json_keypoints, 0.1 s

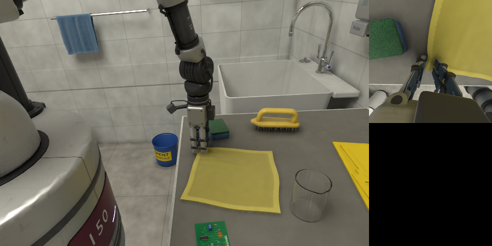R 322 385 872, 0 0 -100, -21 -98 0, 30. Camera 336 -244 1323, -8 86 -50, 100 5 -8
{"arm": {"points": [322.2, 384.8, 992.0, 327.6, 409.1, 872.0, 317.1, 360.6, 871.9]}}

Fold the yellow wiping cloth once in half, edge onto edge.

{"arm": {"points": [320.9, 380.2, 988.1, 323.0, 390.3, 868.1, 318.7, 370.6, 868.1]}}
